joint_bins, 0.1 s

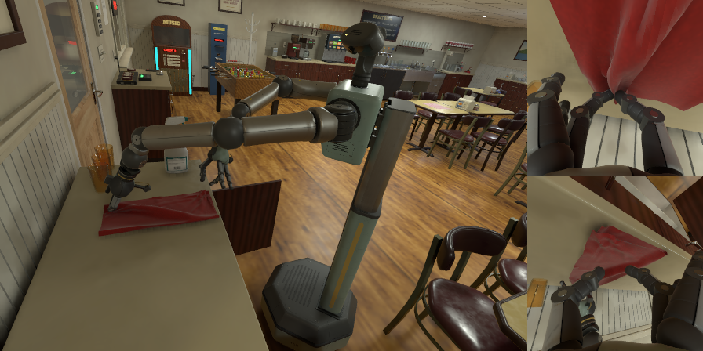R joints 94 -15 -111 68 -34 7 8, 511 326 981, 8 59 -81, -99 14 0, 30, tips 0 -25 145, 23 103 129, 0 23 146, -23 95 136. L joints 84 43 -104 34 -50 3 40, 738 598 928, 41 20 -89, -66 74 -14, 0, tips 0 8 146, 23 -78 145, 0 -8 149, -23 -78 145. Torso joints 792. Camera -28 1111 1562, 31 -81 -49, -90 -41 11

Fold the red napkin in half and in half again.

128 128 128 128 128 128 128 59 128 128 128 128 128 128 128 128 128 128 128 128 128 129 128 130 128 127 128 0 128 128 128 128 128 128 128 128 128 128 128 128 128
